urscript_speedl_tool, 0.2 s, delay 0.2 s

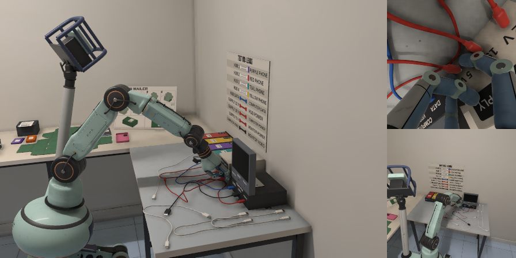R 114 687 1434, 48 86 15, 80 -51 32, 32, tips 0 29 102, 20 10 144, -19 11 142. Base. Camera 710, -1 30 95, 100 2 0

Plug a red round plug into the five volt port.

speedl(in_tool([0.010, -0.045, -0.036, 0.22, -0.02, 0.23]), a=5)
rq_move(195)
set_thumb([0.000, 0.000, 0.000])
set_index([-0.005, 0.006, 0.010])
set_middle([0.041, -0.027, -0.001])
set_base([0.000, 0.000, 0.00])
